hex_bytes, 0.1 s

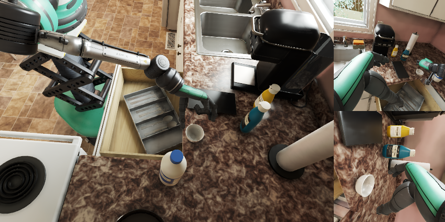R 138 545 294, 23 69 -69, 95 0 32, 89, tips 15 -5 124, 24 99 125, 6 99 125, -10 40 67, -21 39 59. L -11 337 723, 2 62 -79, -99 10 5, 96, tips 15 12 123, 21 -106 124, 4 -106 125, -13 -107 122, -28 -104 102. Camera 1468, 6 85 52, 100 -7 0

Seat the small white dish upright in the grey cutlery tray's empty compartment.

84E7FF86580F7EB7EF152800800800800800800800800800800800800800800800800800800800800800000800800800800800800800800800800800800800800800
